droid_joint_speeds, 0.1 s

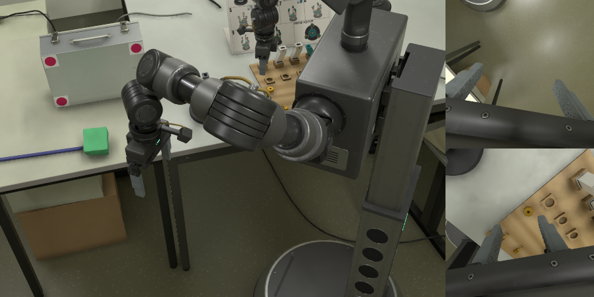R joints 93 57 -117 110 -66 -7 -53, 438 -405 138, 0 -1 -100, 24 -97 0, 56. L joints -3 135 12 122 -67 41 137, 359 455 483, 0 0 -100, 0 100 0, 110. Torso joints 770. Base. Camera -198 1213 1494, 31 -63 -71, -91 -42 -3

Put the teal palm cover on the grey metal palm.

[-0.02, 0.70, -0.08, 0.09, 0.04, -0.07, -0.77, 0.49, -0.01, 0.01, 0.00, -0.02, 0.00, 0.01, -0.01, 0.00, -0.005, 0.000, 0.000, 0.00]
